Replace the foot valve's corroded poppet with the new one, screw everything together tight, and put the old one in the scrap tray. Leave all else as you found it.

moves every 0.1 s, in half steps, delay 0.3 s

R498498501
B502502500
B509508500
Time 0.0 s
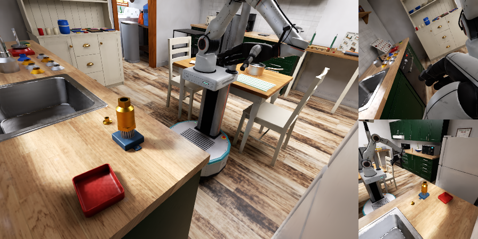C533 R563557476420544460453496588136t521485675i530648677m506649678r482650673l460647646e578484545

B518515500
B527522500
R496502498 B534529500
B541534500
B546538500
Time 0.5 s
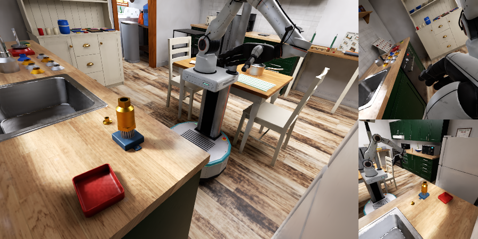C533 R563556469420544459453496588136t521485675i530648677m506649678r482650673l460647646e578484540

B548540500
B549542499
B549542499
B548540500
B544537500
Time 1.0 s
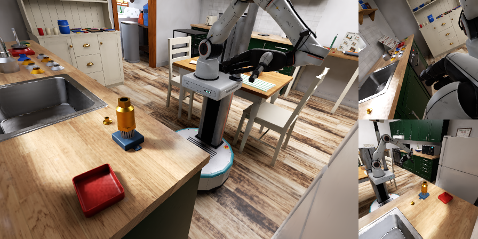C533 R561557441420544459453496588136t521485675i530648677m506649678r482650673l460647646e576484511

B539533500
B533527500
B526521500
B517514499
B508507500
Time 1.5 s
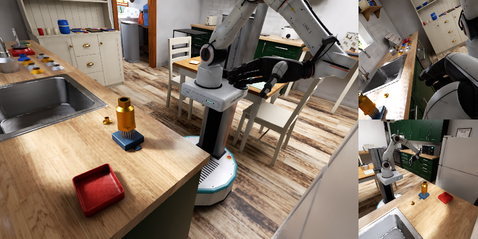C533 R559557406420544460453496588136t521484675i530648677m506649678r482650673l460647646e575484478

hold
hold
hold
hold
hold
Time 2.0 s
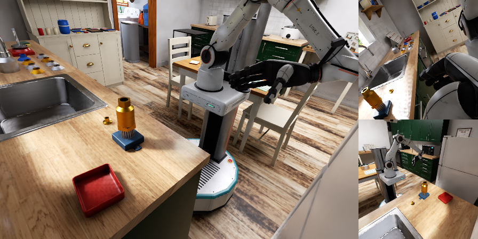C533 R559557398420544460454496588136t521484675i530648677m506649678r482650673l460647646e574484468

hold
Ri501500500m501500500r500482502l500495503
Ri503500500m502500500r500445491l503462510
Ri503500500m503500500r502414454l509421491
Rr504431429l510417449
Rr502471439l505452434
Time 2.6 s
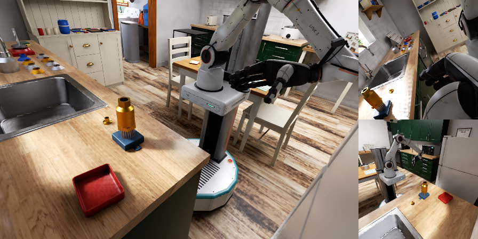C533 R559557398420544460453496588136t521484675i530648677m506649678r482649673l460647646e574484468

Rr501495472l500491455
Ri501500500l499503482
Rt500501500i501497501m500499500r501499494l501502493
R483494503501498497500t500506501i500490501m500493500
R461488504506494494500t500511501i500486501m500488500l501500498
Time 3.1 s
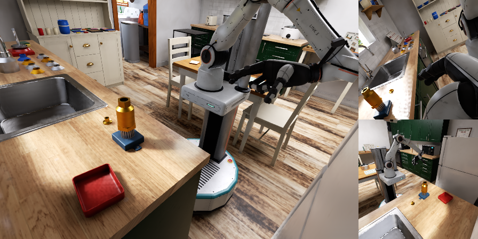C533 R559557398420544460453496588136t521484675i533648677m509649678r485558600l469554592e574484468

R434480506508490491500t500515501i500489500m500488500
R412474504511486487500t500513500i500490499m500488500
R397470506512484484500t500512500i500491500m500488500
R384468507512482484500t500506500i500495500m500495500
R379466507512482484500t500504500i500497500m500495500
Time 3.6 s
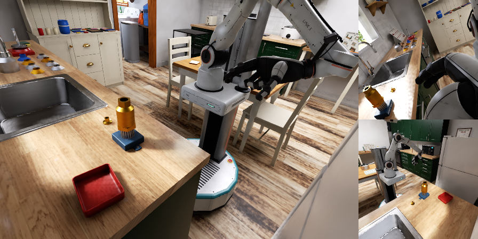C533 R551555399423548458449495586119t522496677i534634678m509638678r486557594l470556584e569479473

R379466507510480485500t500505500i500498500m500498500r500501499
R379466507508480486500t500501500i500499500m500499500
R379466507506480487500m500498500
R390468505506482490500t500499500
R403472507504484491500
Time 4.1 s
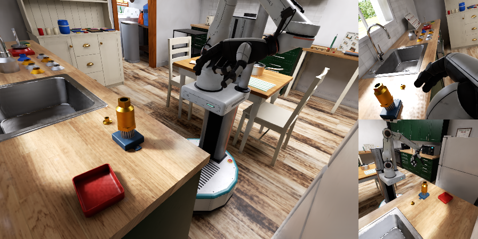C533 R522548399440563451434495575096t522508677i533625678m509626678r486557594l470556584e550470495

R423478507503488494500
R446482506501492497500
R470490504500496500500
R488496503500498500500
hold
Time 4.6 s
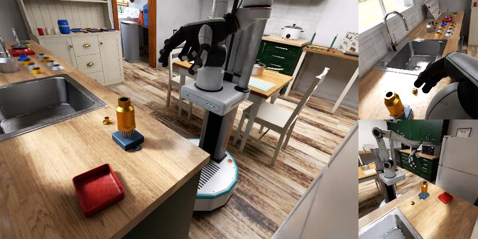C533 R497542400456571446422500563095t522508677i533625678m509625678r486557593l470556584e545470516

hold
hold
hold
R498498501
R497498502
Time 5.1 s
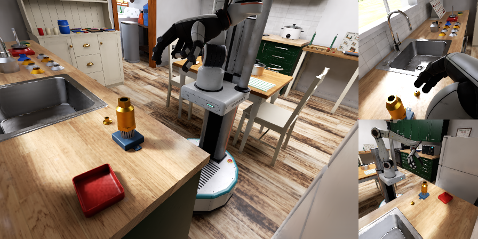C533 R492540401459572444420500560095t522508677i533625678m509625678r486557593l470556584e546471518

hold
hold
R485504495497514490500t500501500i500499500m500499500
R471512486495530480500t500505500i500495500m500495500
R454522476493544467500
R439526470490554459500t500501500i501500500m501500500
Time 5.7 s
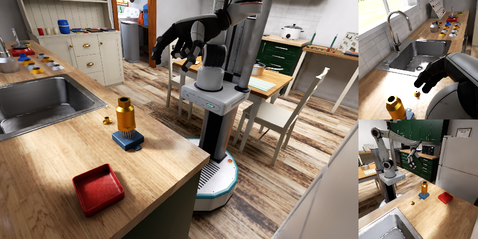C533 R491540401458572445421501561095t522508677i533625678m509625678r486557593l470556584e546471518

R428528467489564453500t500509500i500496500m500496499r500500499l500500499
R425530465490568450500t500502500i500498500m500498500r499500500l501500500
R422532464487568450500t500508500i499495500m500495500r500500499l501500499
R423532466486566451500t500497500i500501500m500500501r500500501l500500501
R429528472489560456500i500501500m500501500
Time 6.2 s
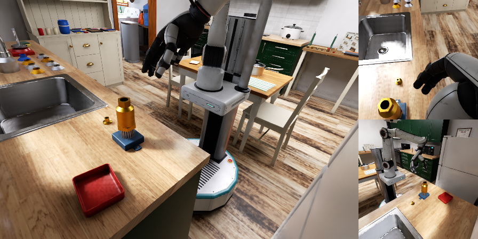C533 R477547394462583459465529589082t522516677i534619678m509619677r486557593l470556584e543471493

R438524476489554460500
R452518481489542469500
R466512489492528482500
R485504497495514491500
hold
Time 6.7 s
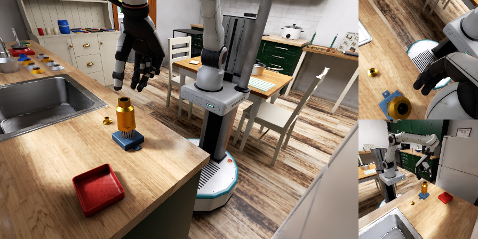C533 R459556385479592468535537586083t522514677i533619678m509619678r486557594l469556585e521484464

R501496502
hold
R499500503t500503500i500498500m500498500
R500516504t500504500
R501536506t500513499i500494500m500494499r500500497l501500497
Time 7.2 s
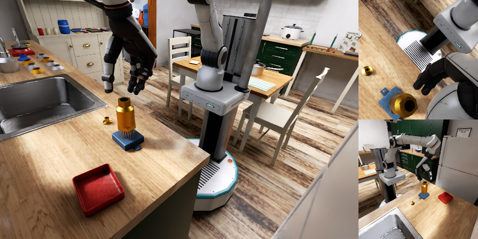C533 R456557384482593468545537581083t522514677i533619678m509619678r486557594l469556585e515489460

R500556507t499503500i500496500m500496500r499500500l501500500
R500562504t500508500i500495500m500495500r500500499l500500499
R500558504t500497501i500499500m500499501r500500502l500500501
R502546503t500500501i500498500m500499500r500500501l500500501
R500534504t500503500i500495500m500495500
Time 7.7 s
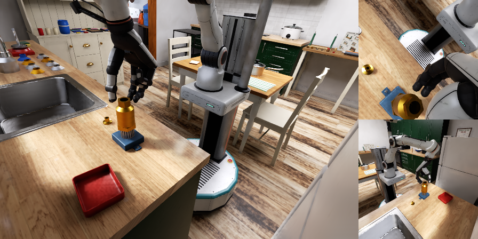C533 R456565384482593467545537581069t522523676i533614678m509614677r486557592l470556583e515489461

R500526504
R502514503t500505499i500495500m500495500
R501504502t500504500i500495500m500495500
Rt500499500i500495500m501500500
Rt500503500i500498500m500498500
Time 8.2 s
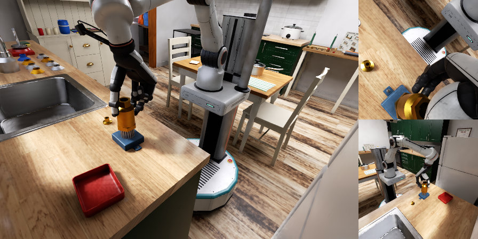C533 R456578385482593467545537581061t522526677i533608678m509608678r486557594l469556585e514490460

R499498503t501518497i499493499m500493498r500500497l501500497
Rt502531493i499487497m499486496r500500496
Rt502535491i498484496m499484495r500500496l501501496
Rt502535491i498482496m499482495r500500496l501501496
R502498503498498501500m500482495r500500496
R500498504498486501500r500501496l501501497
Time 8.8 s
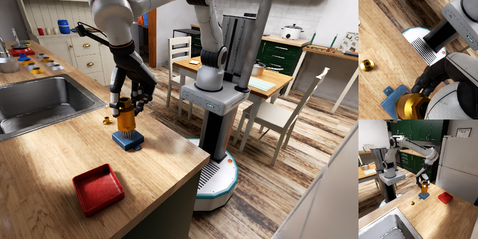C533 R456578384482593468545537581055t522529676i534604678m509606677r486557591l470556582e514490460

R498496504498470501500r500501496l500501497
R494496506498450501500
R491498505497432502500r500501496l500501497
R489498504497410502500
R488496503497390502500t498535490m500484495r499501497l500501497
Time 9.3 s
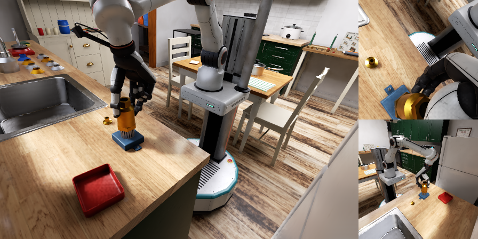C533 R456578384486593466536536586054t525529677i533604678m508605678r486558585l470558577e514490460

R488496500497382502500
R487496498497382502500i499484497r499502498
R491496496496386500500
R491496496495386499500
R494496497495392499500
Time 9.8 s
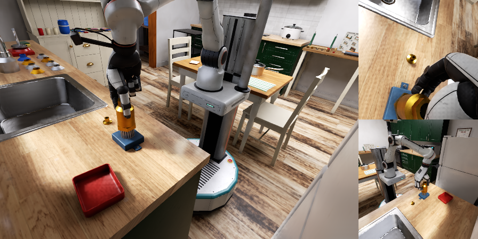C533 R455578384518593468457537583055t522528677i533603678m508604677r486559581l469559573e518486464

R495496496495400499500
R496496498495406499500
R498496497494412497500
R499496498495414496500
R499496498497416495500
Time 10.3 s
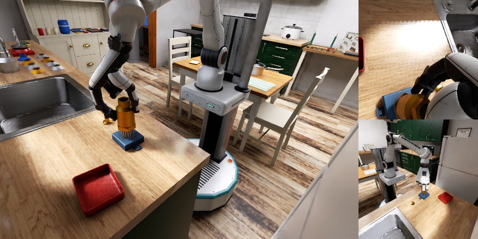C533 R455578383537593504407537496055t522527677i534602678m509604677r485560580l469559573e520482469

R499496498498418497500
R500496500498418497500
R500496500500418496500
R500496500500418496500
R503496501500416496500
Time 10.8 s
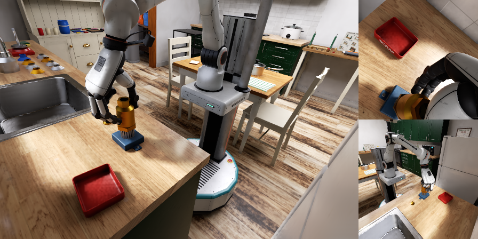C533 R455578383522593529439536429055t523527677i534602678m509604677r485560580l469559573e518482471

R503496501502414496500
R501496502502416496500
R502496503502414496500
R503496505503412498500
R503496505503414498500t498531492i498486497m500486496r500501499
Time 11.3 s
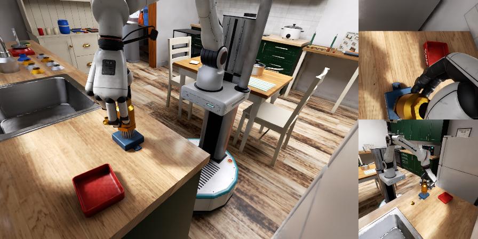C533 R456578383498593536501536407055t524528676i534603678m509604677r485560580l469559573e515485468

R499496503503442498500t499513498i499494499m500494499
R498494501504478500500t500499500i499500500m499500500r500499500
Rt500498500i500501500m500501500r500499500
R497496499503504501500t499498500m500502500
R496496500503532501500t499498500i500501500m500502500
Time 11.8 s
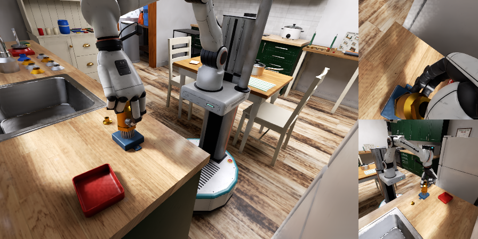C533 R456578383474593525566536434056t525528676i534605678m509605678r486561580l469559572e511488464

R495498499503568501500t499495500i500503500m500504500r500500501l500500501
R493498500501586502500t498495500i499505500m500504500r500497504l500499502
R493498500500588500500t498497500r500498509l501497507
R494498501498588501500i499502500r500499507l501498504
R492498502499586503500t499500500r500500504l501498507
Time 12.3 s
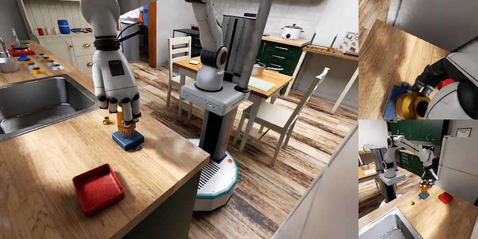C533 R455577383484592534541538417065t524523677i534609678m509609678r486559581l469559573e511488464

R493498504499584503500i500499500r500500503l501499506
R496498505499584503500r500500503
R497498506499582503500t499501500r500500503
R495498507499582503500r500500503
R495498507501582502500l500500501
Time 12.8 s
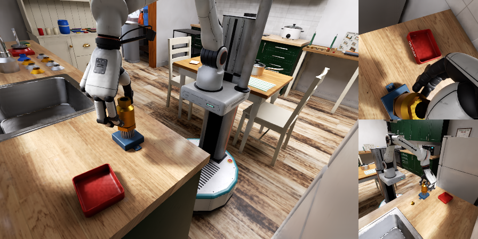C533 R454578383514592535467538414069t522521677i533611678m509611678r486557590l470555583e515484468

R498498508501584502500r500500502
R501500509501586502500
R502500511501588502500
R502498511503590501500t501501500
R502498511502594499500
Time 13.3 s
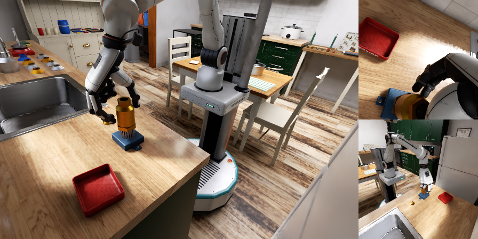C533 R454577384535593514415537463069t521521677i534611678m509611678r486557594l469555585e519482471

R504498511502602499500
R507498512503606501500
R510500510504610500500
R511502507503614498500
R513500506501618497500
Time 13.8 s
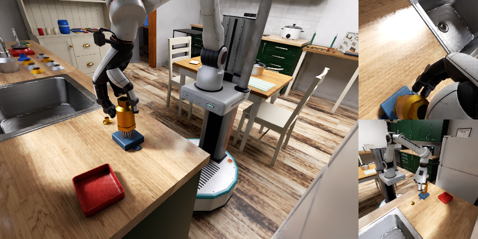C533 R454577384533593481419538544069t521521677i534611678m509611678r486557594l469555585e520482469

R515500505501616497500t500501500i500498500m500499500
R515500503503616498500t500505500i500494500m500495500
R513500499502612496500
R511500498501580497500t500505500i500494500m500495500
R505500501499536498500t500504500i500499500m501500500
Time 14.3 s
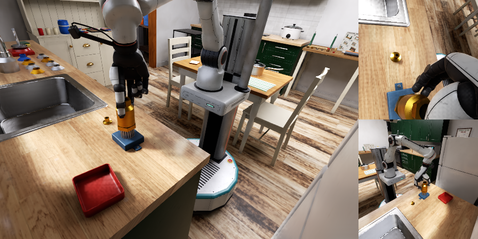C533 R455577385498592462502538592067t522522677i534610678m509611678r486557594l469555585e517486463

R504498502t499500500i500499500m500499500
R502498503499500498500t501513498i499493499m500493498r500500498l501500498
Rt502526494i498486497m499486496r500500496l501501496
R501498502t503535491i498482496m499483495r500500496
Rr500500496l501501496
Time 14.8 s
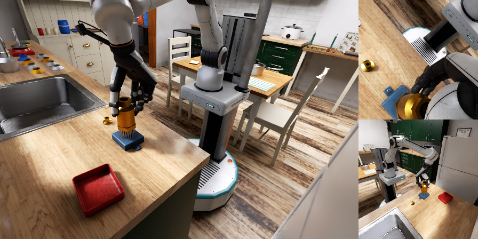C533 R455577385481593467545538581060t521526677i534605678m509608678r486557594l469555585e514490460

R501496502497490499500t502535491i498482496m500483496r500500496l501501496
R496496505497448499500r500500496
R491496505496408500500r500501496l500501497
R489496504495388503500r500501496l500501497
R489496502495382503500
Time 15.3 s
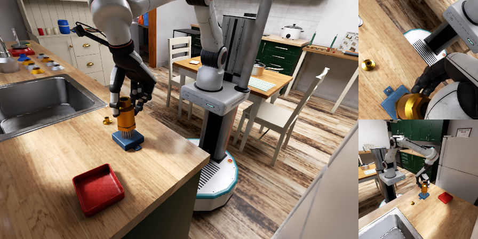C533 R455578385486593467538536585054t522529676i534603678m509605677r486557587l470557578e514490459

R488496500496384500500r499501496l500501497
R490496499496382500500
R492496498494384501500
R494496497493390500500r500502499l500501499
R494496497495392499500
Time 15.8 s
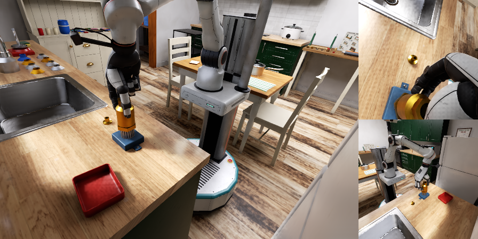C533 R455578384524593472445537575055t523528677i534602678m509604678r486558581l469559574e518486464

R495496496495398499500
R495496496494404497500t499536491m500485496r499502499
R498496497495412496500
R499496498495414496500
R499496498495414496500
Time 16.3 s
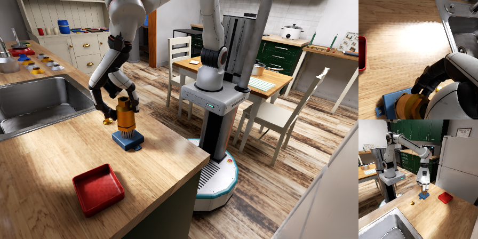C533 R455578383536593505407537493055t524527677i534602678m509604678r486560580l469560573e520482469

R499496498497416495500
R500496500500416496500
R500496500500418496500
R501496502500416496500
R501496502500416496500t498536491i498484497
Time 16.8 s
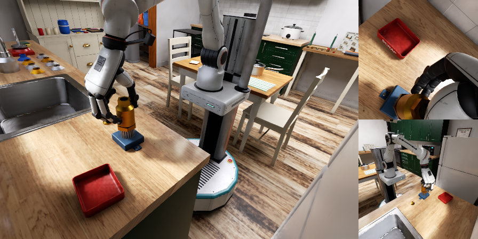C533 R455578383522593530442537427055t524527677i534602678m509604678r485561579l469560573e518482470

R501496502502416496500
R502496503502414496500
R502496503503414498500
R503496505502412499500t497536490
R501498506502410499500
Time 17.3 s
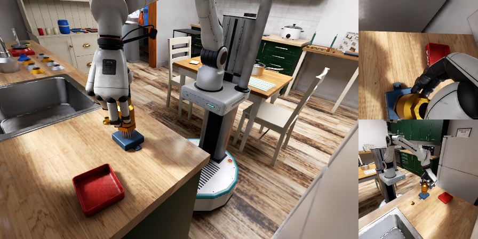C533 R456577383494593536513537408055t524527677i534603678m509604678r485561579l469560573e514485468

R501498506504408500500
R501498506505408501500
R500496504504424502500t498519496i499490498m500491497
R499496503504462502500t500502500i500499500m500499500
R497496499t500499500i500501500m500501500
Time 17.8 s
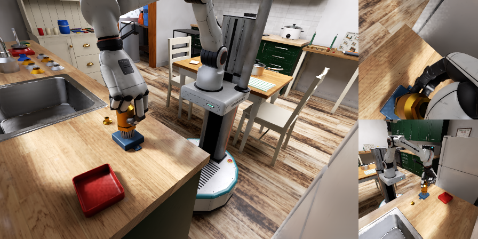C533 R456577384469593518578536449054t523529677i534603678m509605678r485561579l469560573e511489464

Rt500498500m500501500
R497496499504520502500t500498500i499501500m500501500
R496496498503556501500t500497500i499501500m500502500
R495498496501584502500t499494500i499505500m500506500r500499502l500499502
R493498495499592503500i499505500m500505500r500497509l501497507
